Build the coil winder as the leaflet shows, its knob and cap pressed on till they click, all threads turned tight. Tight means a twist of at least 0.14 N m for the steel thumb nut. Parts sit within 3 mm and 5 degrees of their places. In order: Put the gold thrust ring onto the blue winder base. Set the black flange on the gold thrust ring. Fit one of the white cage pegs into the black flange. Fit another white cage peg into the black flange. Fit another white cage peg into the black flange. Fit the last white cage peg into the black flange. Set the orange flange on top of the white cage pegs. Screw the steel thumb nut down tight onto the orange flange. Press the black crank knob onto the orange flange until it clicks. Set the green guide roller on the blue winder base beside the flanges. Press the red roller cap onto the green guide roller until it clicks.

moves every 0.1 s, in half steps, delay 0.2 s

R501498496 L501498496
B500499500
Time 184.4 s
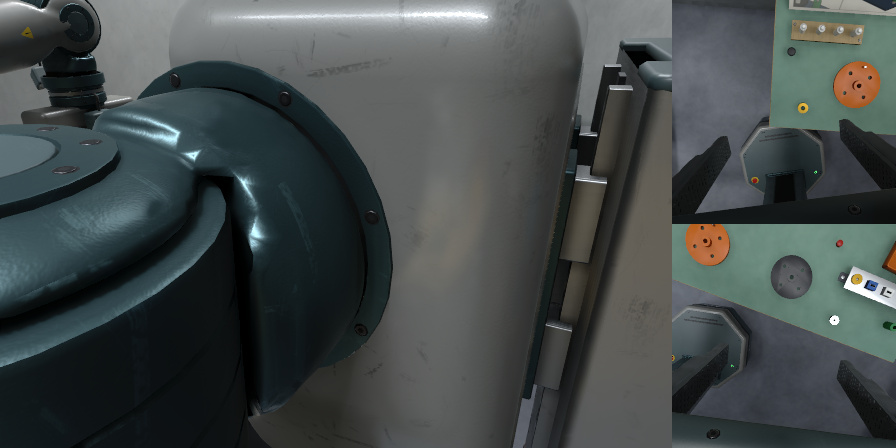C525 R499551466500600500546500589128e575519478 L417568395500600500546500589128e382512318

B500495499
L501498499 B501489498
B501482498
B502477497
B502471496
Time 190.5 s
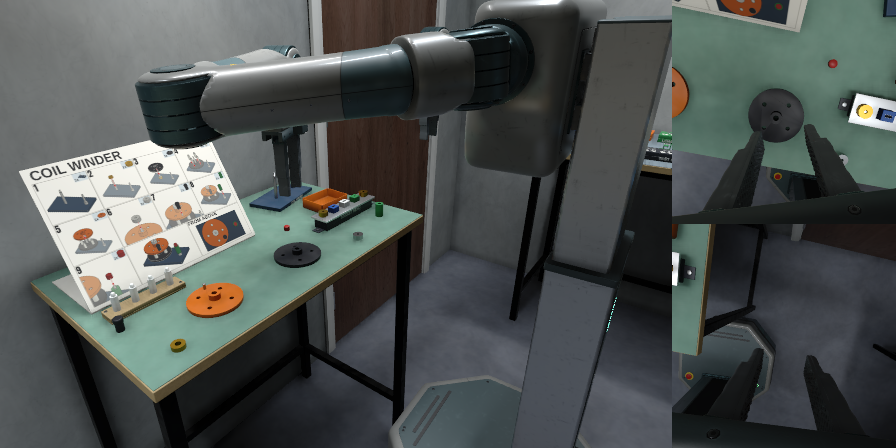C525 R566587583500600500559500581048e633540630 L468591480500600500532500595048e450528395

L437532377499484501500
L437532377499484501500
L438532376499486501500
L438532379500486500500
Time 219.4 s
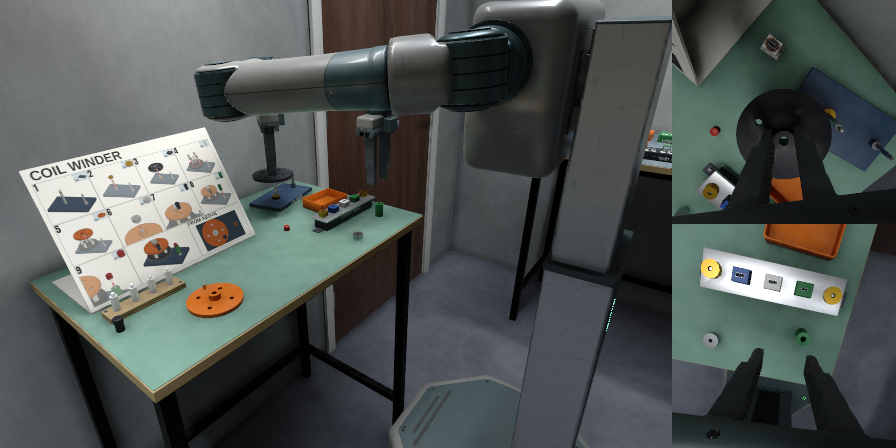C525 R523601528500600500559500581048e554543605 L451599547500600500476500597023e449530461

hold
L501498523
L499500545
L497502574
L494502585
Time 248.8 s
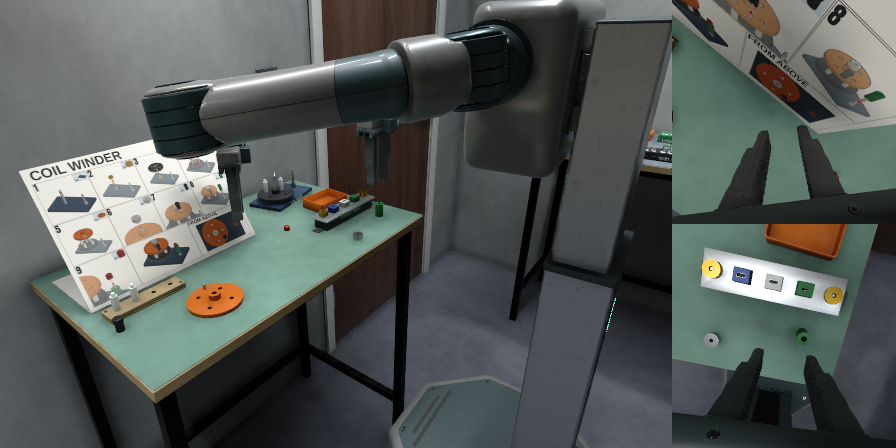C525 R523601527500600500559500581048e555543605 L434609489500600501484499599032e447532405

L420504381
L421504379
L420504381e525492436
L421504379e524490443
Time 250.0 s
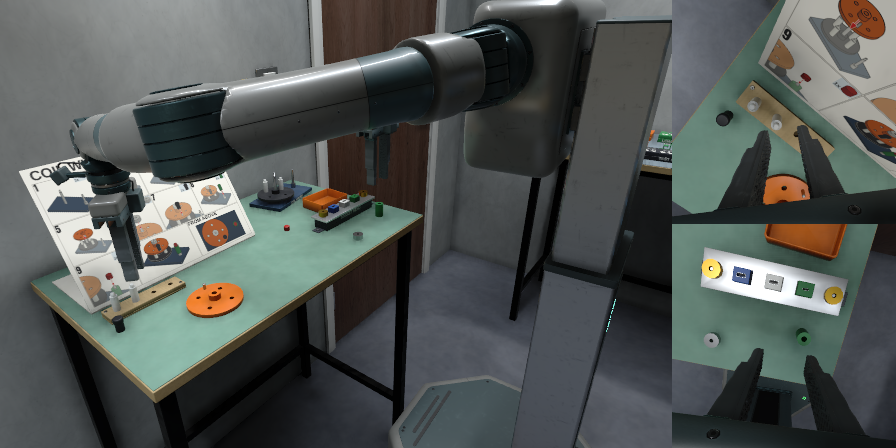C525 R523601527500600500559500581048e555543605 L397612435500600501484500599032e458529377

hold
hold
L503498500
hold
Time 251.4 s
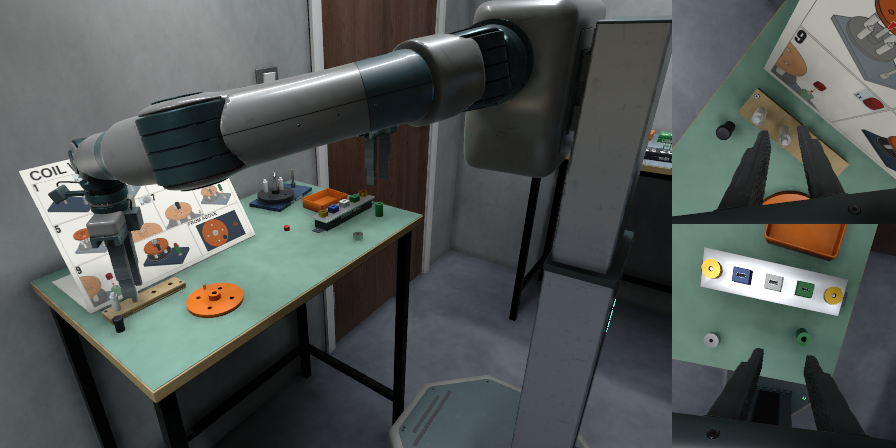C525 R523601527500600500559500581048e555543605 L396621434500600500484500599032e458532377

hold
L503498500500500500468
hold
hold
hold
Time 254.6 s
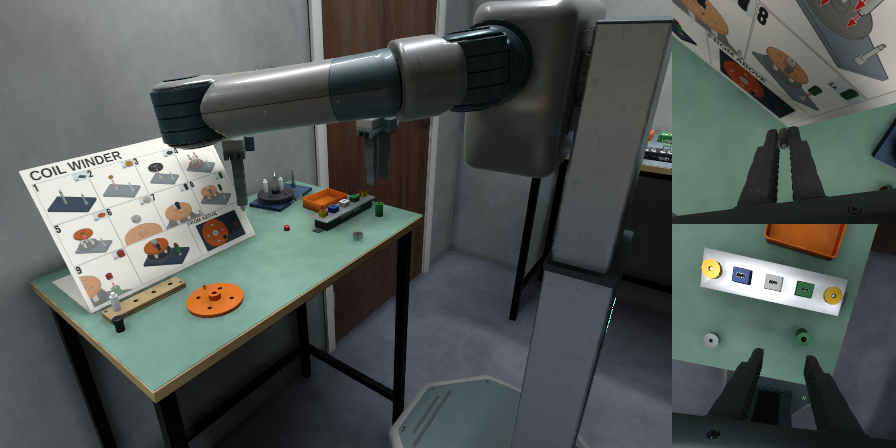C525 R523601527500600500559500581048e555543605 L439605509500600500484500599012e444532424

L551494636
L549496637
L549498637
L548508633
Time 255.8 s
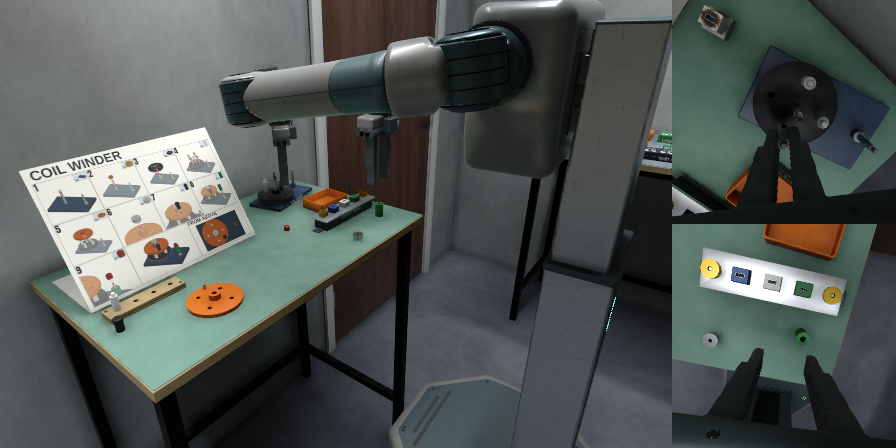C525 R523601528500600500559500581048e554543605 L457613561500600500484500599012e456537476

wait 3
L500498497
hold
hold
L501502499
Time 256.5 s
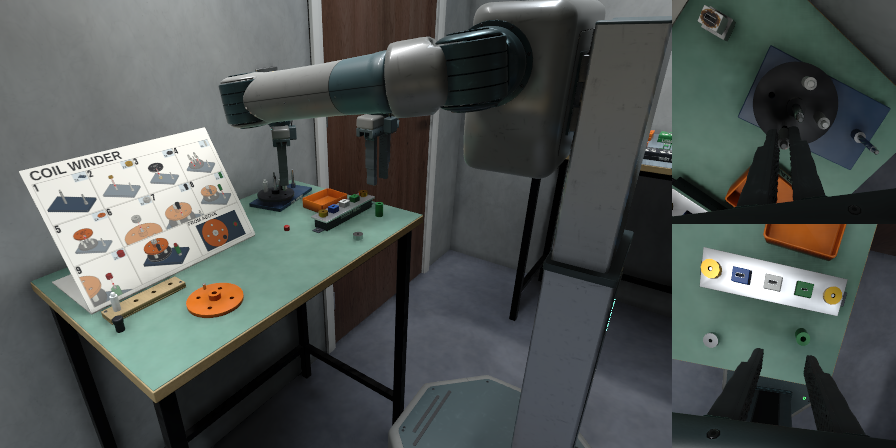C525 R523601528500600500559500581048e554543605 L457613561500600500485500599012e456537476

L503506500
L503514500
L503516500
L503516500
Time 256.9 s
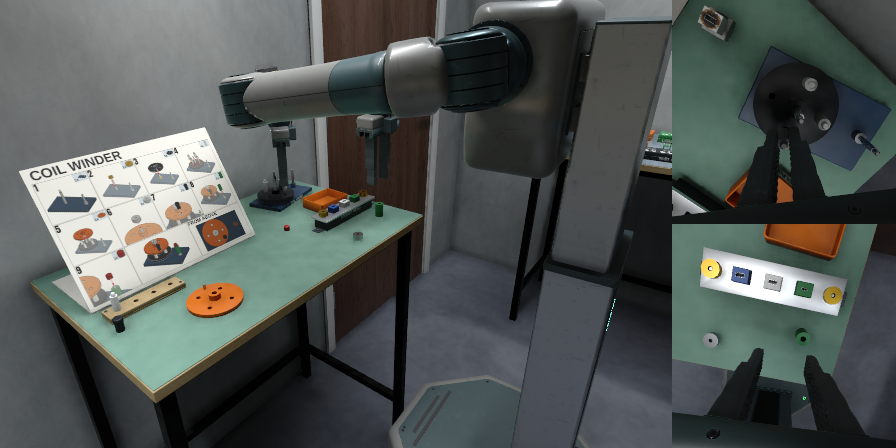C525 R523601528500600500559500581048e554543605 L457614561500600500484500599012e456538476

L503510500
L501506499
hold
hold
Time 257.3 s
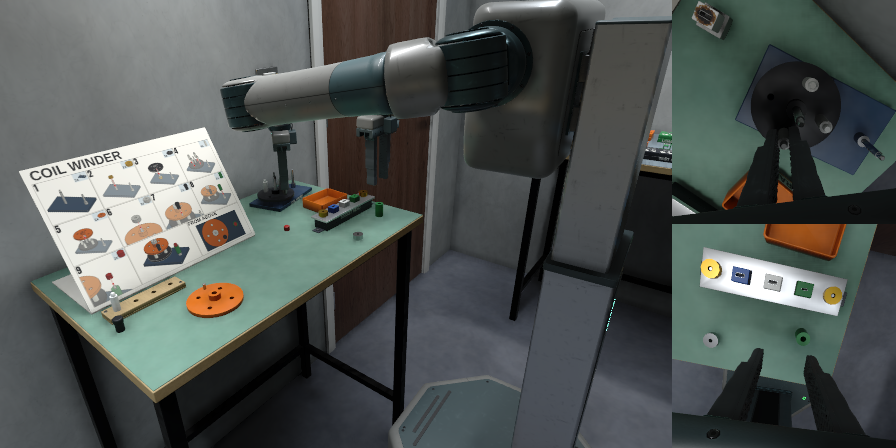C525 R523601528500600500559500581048e554543605 L457616561500600500484500599012e456539477

hold
L501500499
L501502499
hold
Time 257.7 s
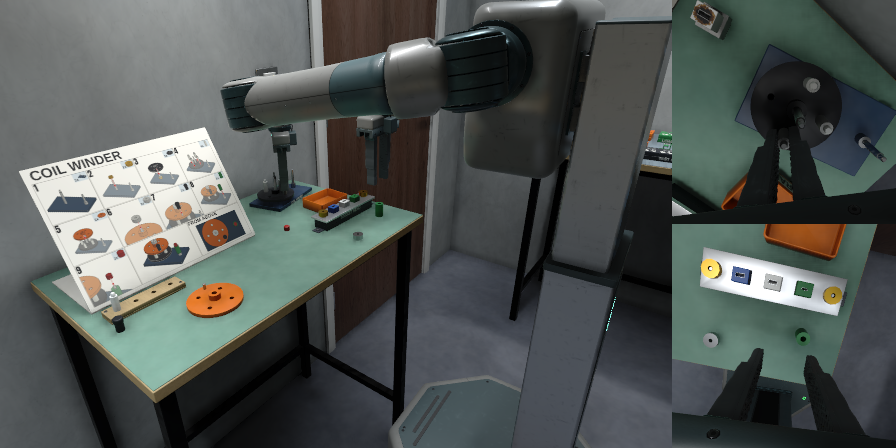C525 R523601528500600500559500581048e554543605 L457617561500600500485500599012e456539476

L503502500
hold
hold
hold
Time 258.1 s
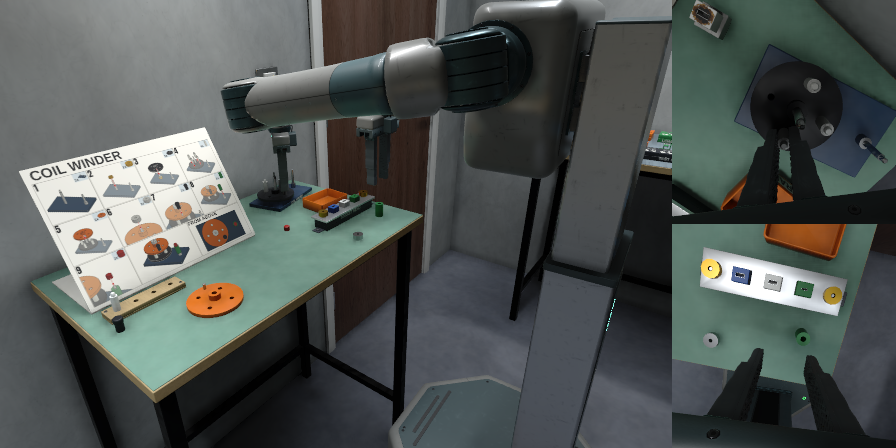C525 R523601528500600500559500581048e554543605 L457618561500600500484500599012e456540477

L503498497500500500513
hold
hold
hold
hold
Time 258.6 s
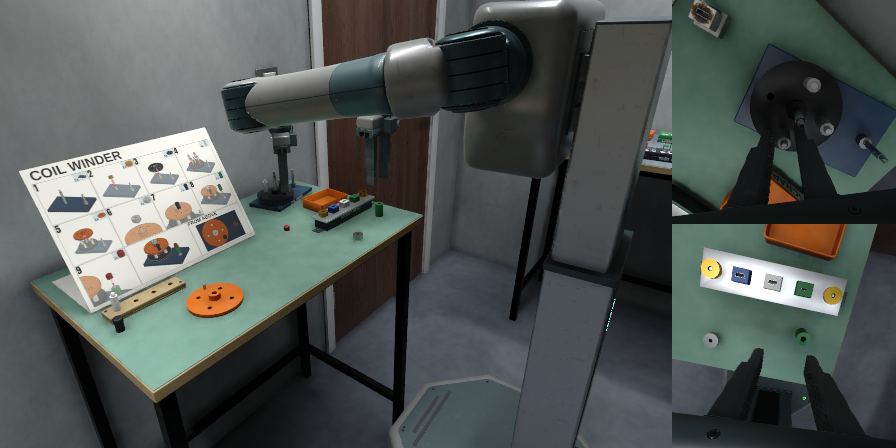C525 R523601528500600500559500581048e554543605 L457618561500600500484500599025e456540477

hold
L501468499
L501438496
L495408479
L492408454
L482434417
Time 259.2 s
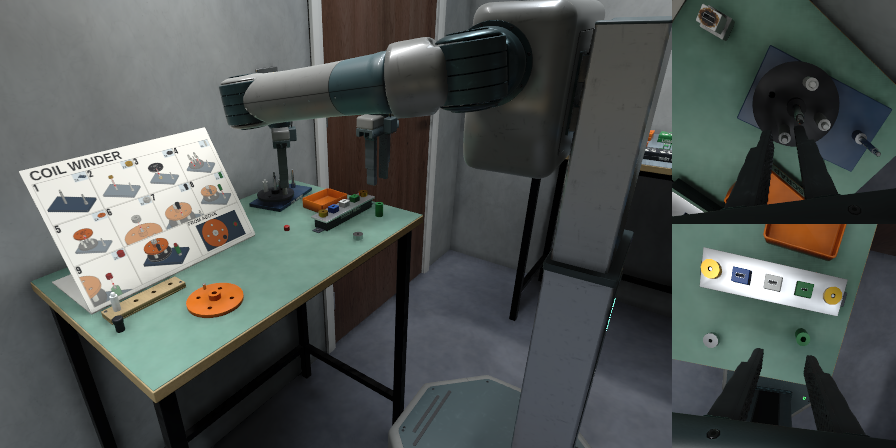C525 R523601528500600500559500581048e554543605 L457610561500600500484500599025e455536475

L475470389
L469496367
L469508361
L467508359
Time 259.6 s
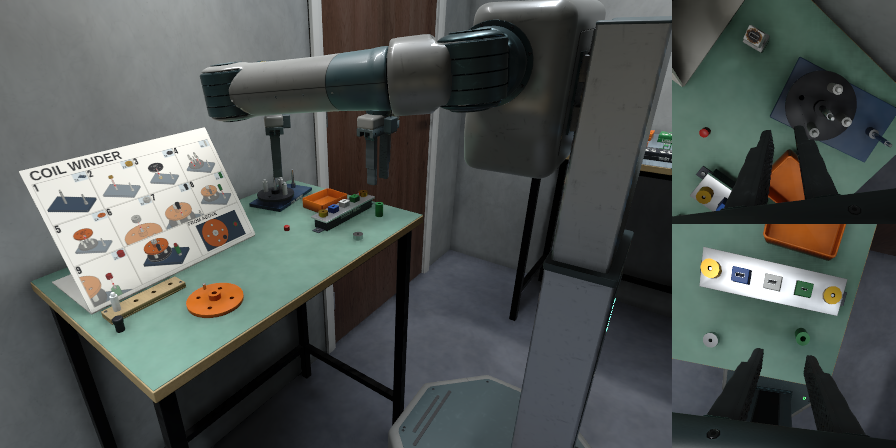C525 R523601528500600500559500581048e554543605 L453602545499600500484499599025e448531460

L469508361499500499507
L468508362
L466508364
L461510364
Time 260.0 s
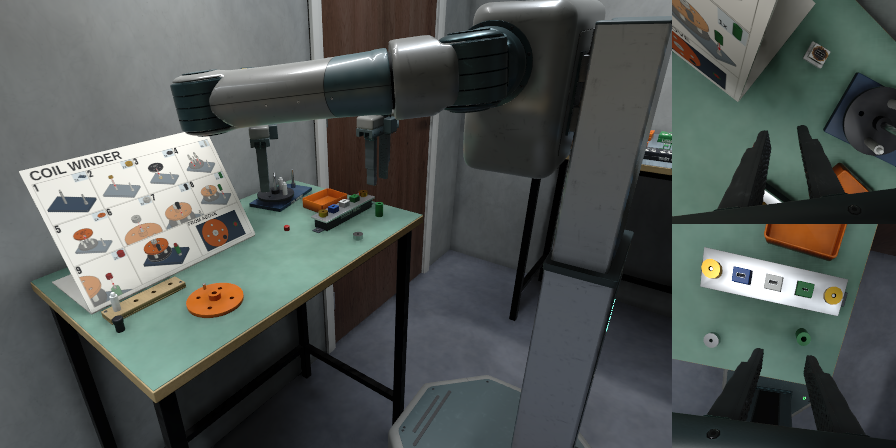C525 R523601527500600500559500581048e555543605 L447604522500600501485499599032e444532436

L456508365e507494372
L451508368e513494378
L447508370e518490385
L444508373
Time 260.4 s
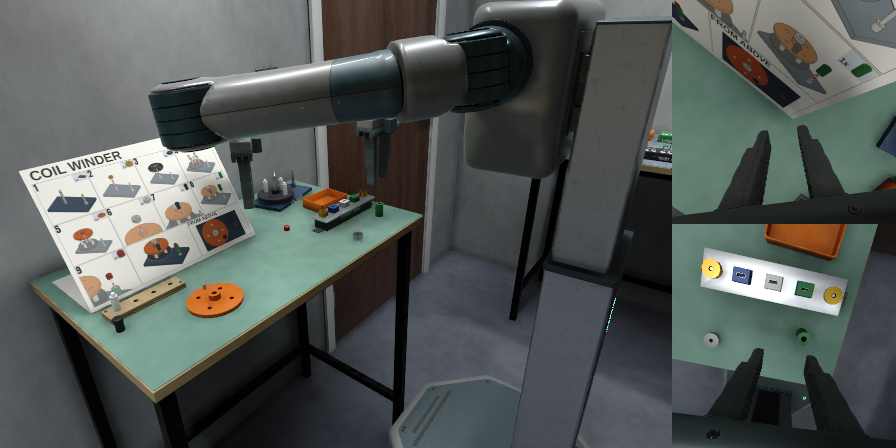C525 R523601527500600500559500581048e555543605 L441606502500600501484499599032e445532419

L440508374
L433506379
L429508380
L424508382
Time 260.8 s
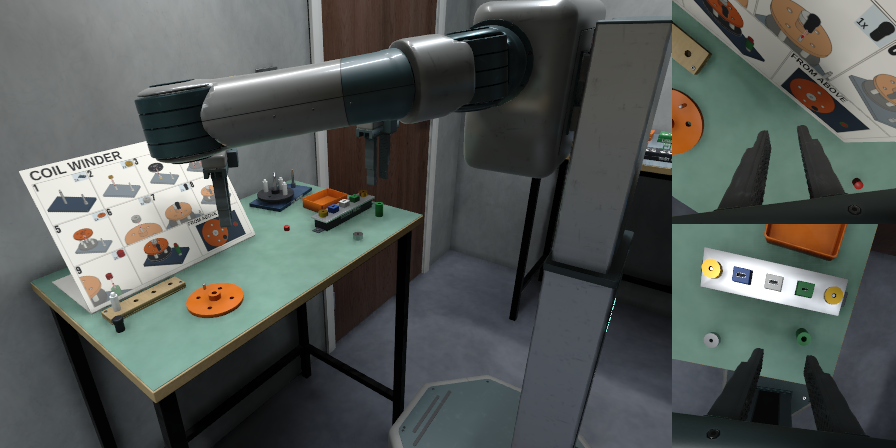C525 R523601527500600500559500581048e555543605 L431607480500600500485500599032e448531399

L420508384
L416506388
L415506389e519494460
L413506391e516494468
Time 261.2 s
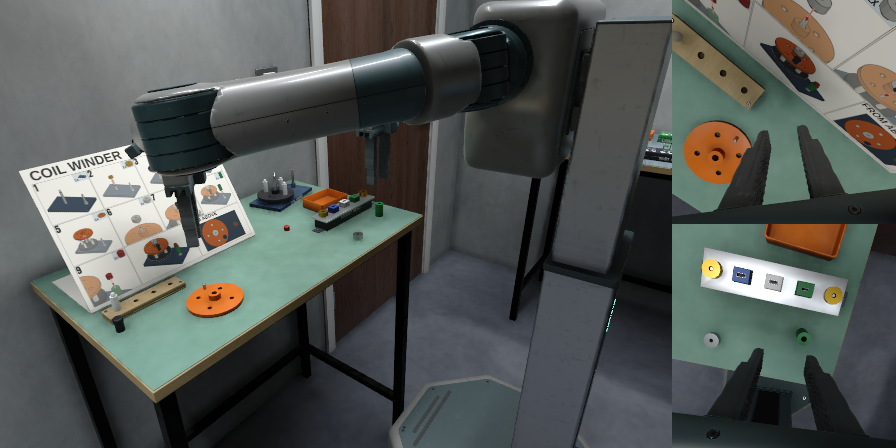C525 R523601527500600500559500581048e555543605 L416609458501600500485500599032e454530383

L413506391e513494474
L415508392e511496480
L416508396
L428504410
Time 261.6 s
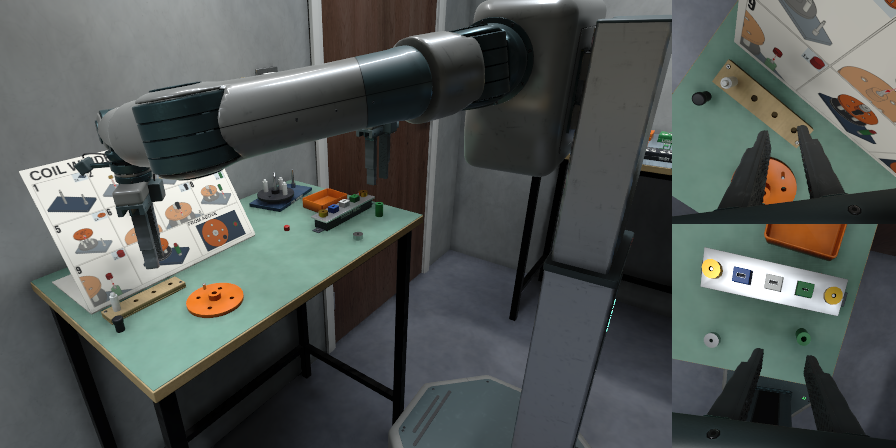C525 R523601527500600500559500581048e555543605 L401611440501600500485500599032e457529377

L444502431
L468500459
L485498481
hold
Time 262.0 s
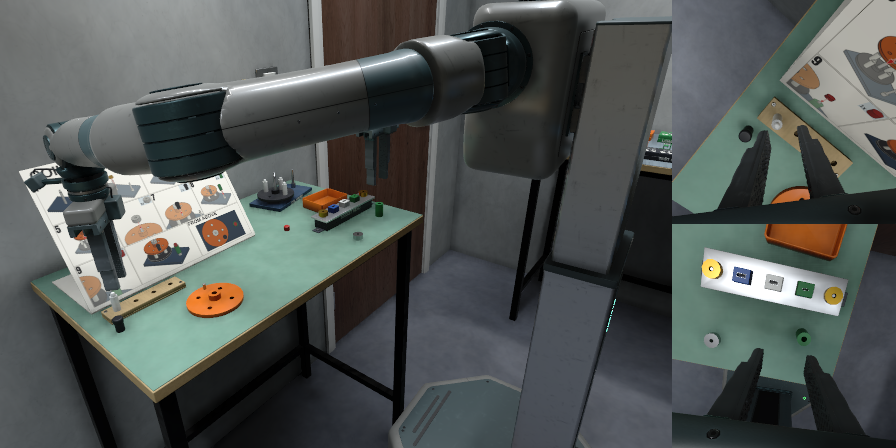C525 R523601527500600500559500581048e555543605 L390612427501600500485500599032e458529376

hold
hold
hold
hold
L506496503
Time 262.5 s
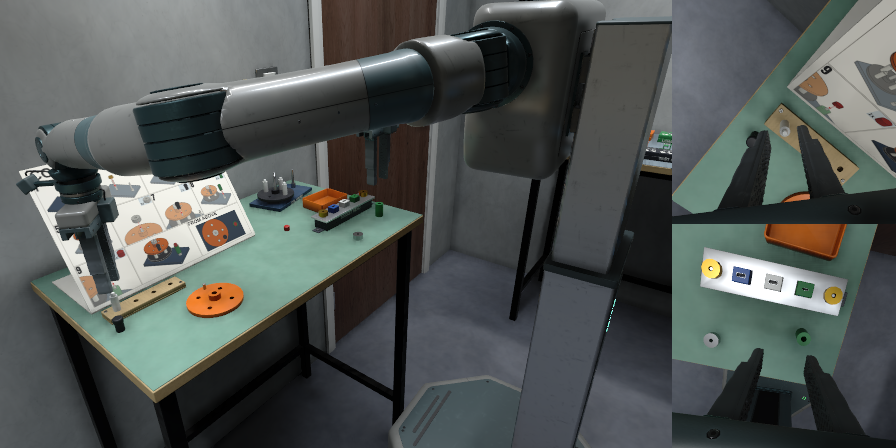C525 R523601527500600500559500581048e555543605 L390612426500600500484500599032e458529376

hold
hold
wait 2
L503518500
L504540498
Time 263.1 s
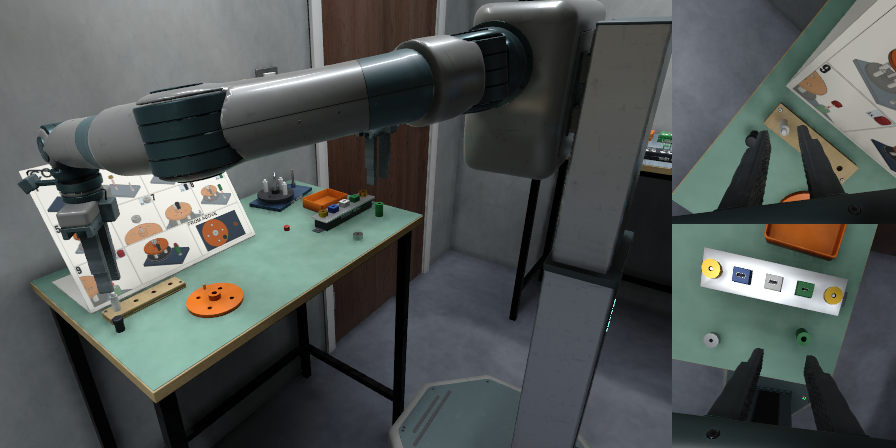C525 R523601527500600500559500581048e555543605 L390612427500600500485500599032e458529376

L504556498
L504554498
L503534500
L503516500
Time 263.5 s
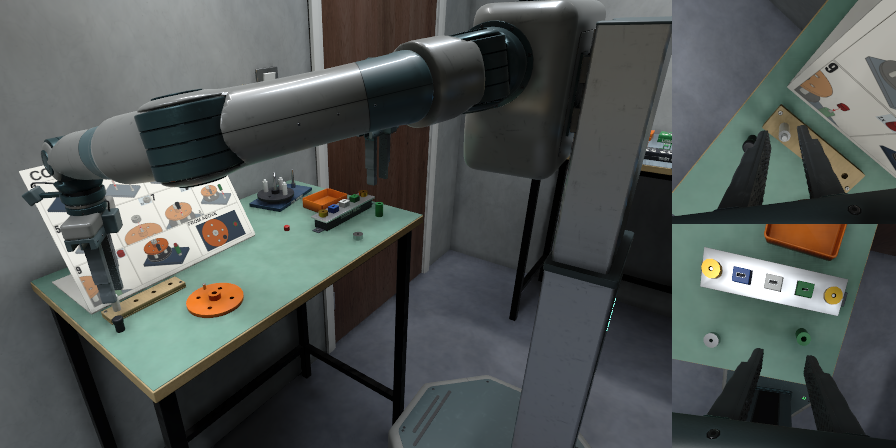C525 R523601527500600500559500581048e555543605 L390620426500600500485500599032e457532377

hold
hold
L503496500500500500468
hold
hold
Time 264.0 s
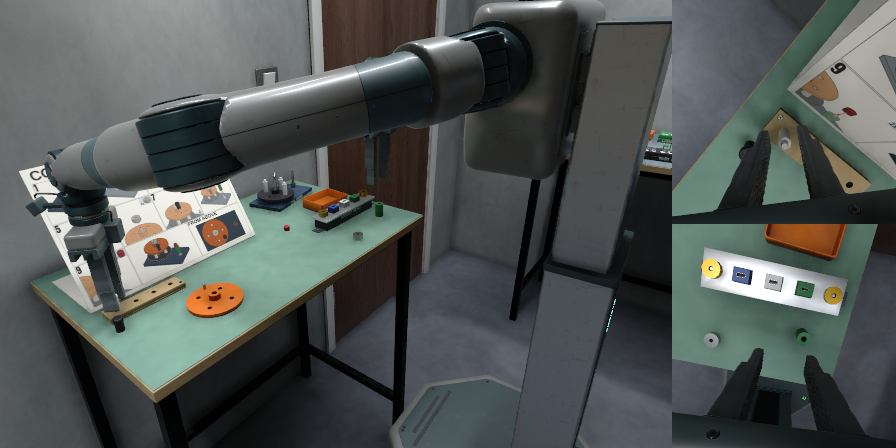C525 R523601527500600500559500581048e555543605 L390622426500600500484500599032e457533378

hold
hold
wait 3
L504468501
L507440507
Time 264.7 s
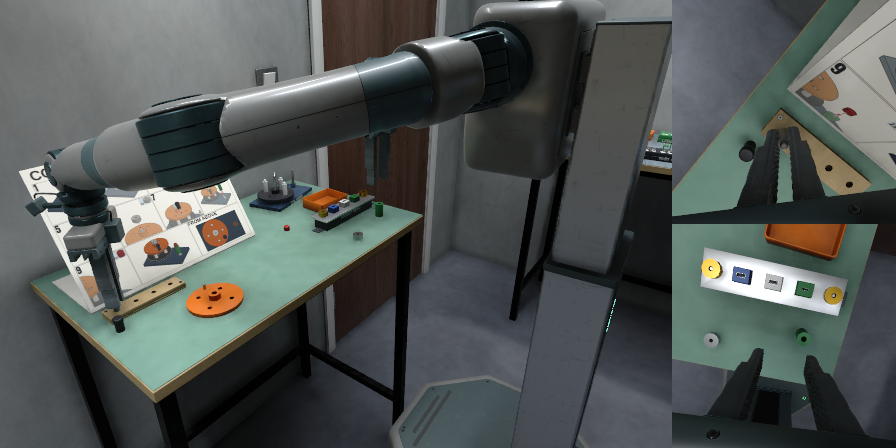C525 R523601527500600500559500581048e555543605 L390622426500600500484500599012e457533378

L521412525
L537408548500498500500
L556428578500496500500
L569458598500492500500
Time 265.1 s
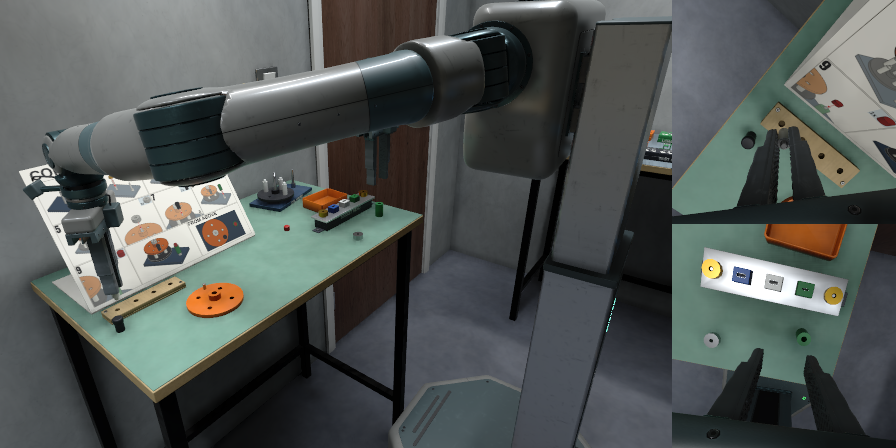C525 R523601527500600500559500581048e555543605 L392611429500600500484500599012e458529376

L578484609500492500500e481498535
L583496614500492500500e480500539
L583498614501492499500e476504549
L583498614501492499500e475506553
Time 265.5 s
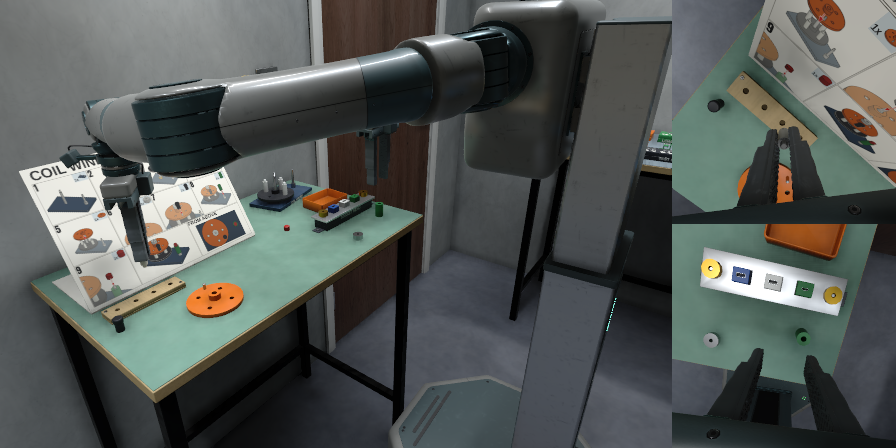C525 R523601527500600500559500581048e555543605 L402606444499600500481500598012e457528378

L583498614501492499500e474510560
L584498615501492499500e472510567
L583498614501492499500e472512573
L583498614500492500500e471508583
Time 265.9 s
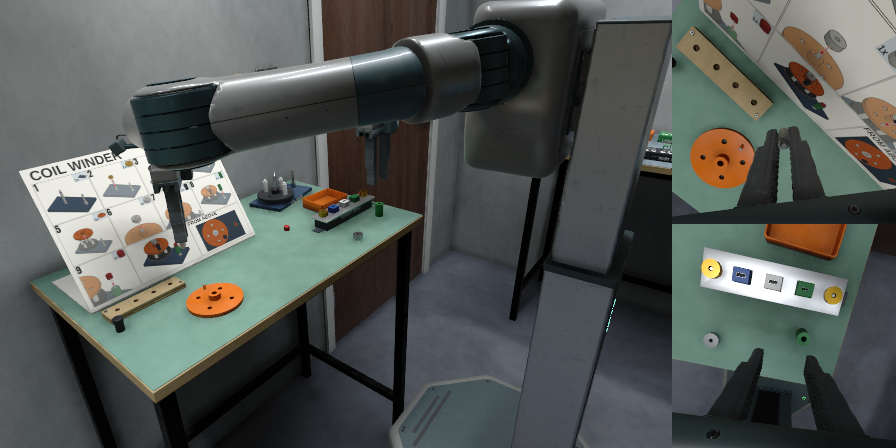C525 R523601527500600500559500581048e555543605 L417606466500600500475500597012e452529388

L583500614500494500500
L581498615500494500500
L581498615501492499500
L581498615501492499500
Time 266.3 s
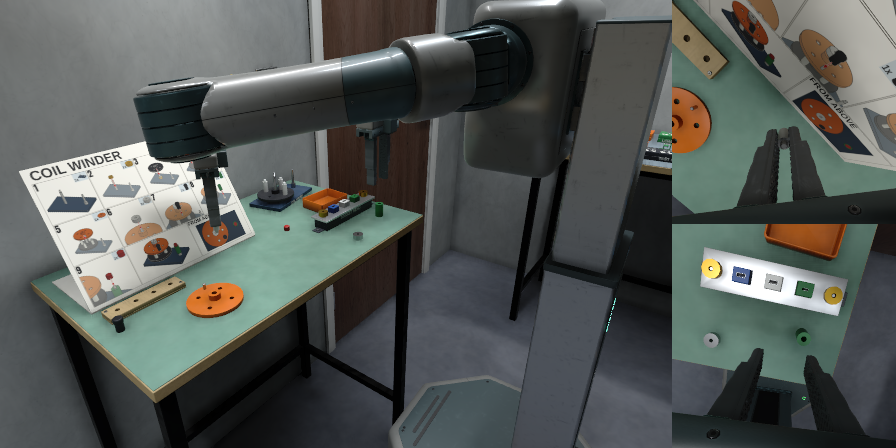C525 R523601527500600500559500581048e555543605 L429606482500600499472500596012e449530398

L580498616500492500500
L574498619500492500500
L565498624500492500500e493504628
L552498629503492500500
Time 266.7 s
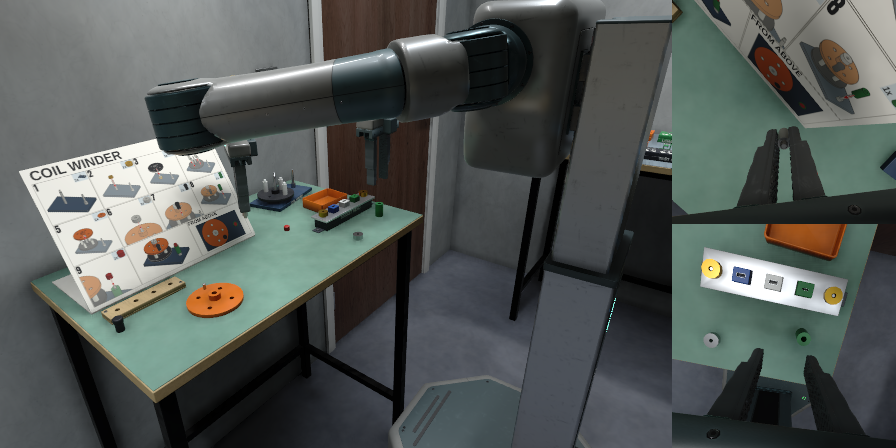C525 R523601527500600500559500581048e555543605 L442606502500600499467500595012e445532415

L534498633503492500500
L520498637501492501500
L503498637501492501500
L493498636501492501500
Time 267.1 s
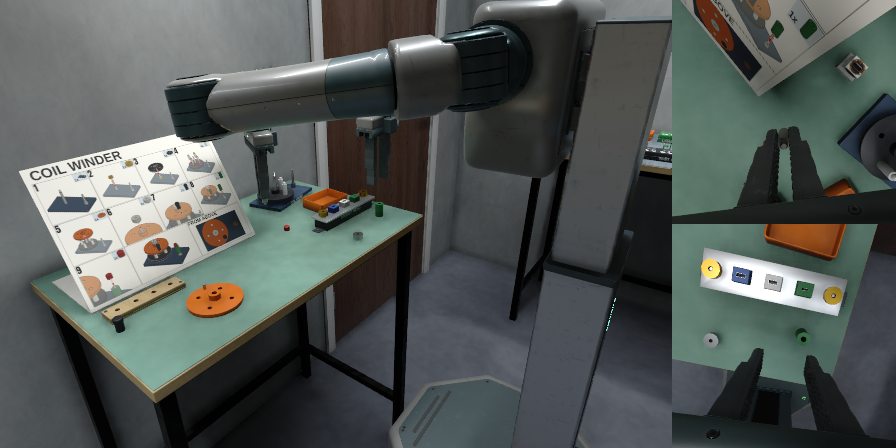C525 R523601527500600500559500581048e554543605 L449607523501600500463500593012e444533436

L484502636501492501500
L483508629501492501500
L487524598
L492538561
